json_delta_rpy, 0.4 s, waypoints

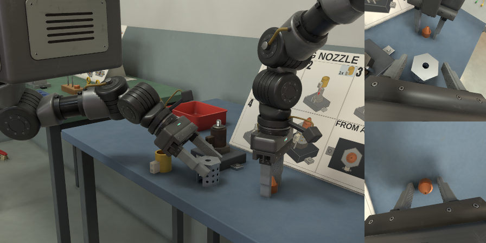R 462 -246 12, 0 0 -100, -99 -17 0, 52. L 410 -122 45, 27 -76 -58, -94 -34 0, 78. Base. Camera -269 -645 395, 72 64 -28, 66 -75 -1

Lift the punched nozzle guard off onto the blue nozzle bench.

{"right": {"position": {"x": -0.3, "y": -0.2, "z": 0.3}, "rotation": {"roll": 0.0, "pitch": -0.1, "yaw": 0.0}}, "left": {"position": {"x": -1.0, "y": 6.8, "z": 19.6}, "rotation": {"roll": 0.0, "pitch": -0.1, "yaw": 0.2}}, "base": {"forward": 0.5, "left": 0.0, "turn_left": 0.0}}
